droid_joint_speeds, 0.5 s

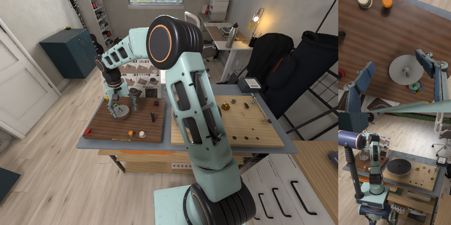R joints -13 40 28 83 -20 62 24, 510 302 121, 0 1 -100, -37 93 1, 101. Torso joints 356. Base. Camera -1 124 641, 66 -9 -74, -14 -99 0

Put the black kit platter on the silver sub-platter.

[0.45, -0.09, -0.09, 0.13, 0.09, -0.08, -0.22, 0.27, 0.001, 0.000, 0.000, 0.000]
